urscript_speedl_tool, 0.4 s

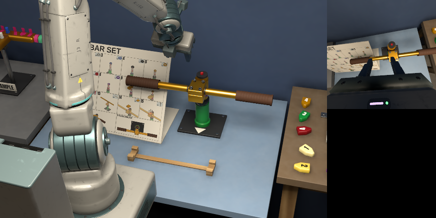R -3 748 1177, 12 85 52, 94 8 -34, 52. Base. Camera 1860, -4 63 78, 100 6 0

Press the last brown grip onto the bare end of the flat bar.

speedl(in_tool([-0.003, 0.018, 0.012, -0.07, 0.12, -0.15]), a=5)
rq_move(134)
set_base([0.000, 0.000, 0.000])
